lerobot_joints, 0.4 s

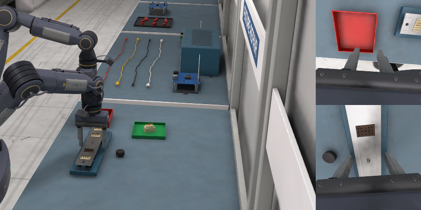R joints -10 42 26 85 -36 72 -29, 484 -28 45, 0 0 -100, -98 22 0, 72. L joints -9 20 -2 86 -20 77 0, 477 229 128, 0 0 -100, -21 -98 0, 40. Torso joints 417. Camera 470 -1727 886, 13 92 -38, 99 -13 3
{"right_j1.pos": -10.0, "right_j2.pos": 42.3, "right_j3.pos": 26.3, "right_j4.pos": 84.8, "right_j5.pos": -36.4, "right_j6.pos": 71.8, "right_j7.pos": -29.3, "right_grip.pos": 66, "left_j1.pos": -9.2, "left_j2.pos": 20.4, "left_j3.pos": -2.2, "left_j4.pos": 85.9, "left_j5.pos": -19.7, "left_j6.pos": 76.8, "left_j7.pos": -0.3, "left_grip.pos": 36, "t1.pos": 416.6}

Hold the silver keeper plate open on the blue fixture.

{"right_j1.pos": -10.1, "right_j2.pos": 42.4, "right_j3.pos": 26.3, "right_j4.pos": 84.6, "right_j5.pos": -36.3, "right_j6.pos": 72.0, "right_j7.pos": -29.3, "right_grip.pos": 29, "left_j1.pos": -9.2, "left_j2.pos": 20.4, "left_j3.pos": -2.2, "left_j4.pos": 85.9, "left_j5.pos": -19.7, "left_j6.pos": 76.9, "left_j7.pos": -0.3, "left_grip.pos": 36, "t1.pos": 416.6}
